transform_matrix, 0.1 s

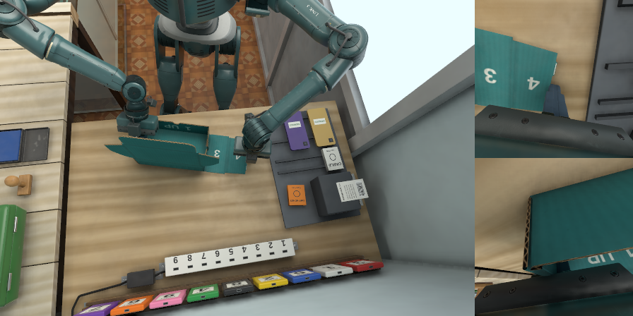R 494 -107 21, 58 0 -81, 1 100 0, 9. L 477 250 12, 0 4 -100, 1 100 4, 0. Base. Camera 761 160 836, -32 6 -95, -9 99 9
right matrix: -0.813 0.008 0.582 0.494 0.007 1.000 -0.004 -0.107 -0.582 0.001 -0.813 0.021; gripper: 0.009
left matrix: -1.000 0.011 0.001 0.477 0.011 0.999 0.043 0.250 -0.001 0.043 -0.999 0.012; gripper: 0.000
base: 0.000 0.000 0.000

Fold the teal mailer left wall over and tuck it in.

right matrix: -0.795 0.007 0.607 0.495 0.007 1.000 -0.003 -0.107 -0.607 0.002 -0.795 0.013; gripper: 0.000
left matrix: -1.000 0.020 0.002 0.477 0.020 1.000 0.016 0.243 -0.001 0.017 -1.000 0.011
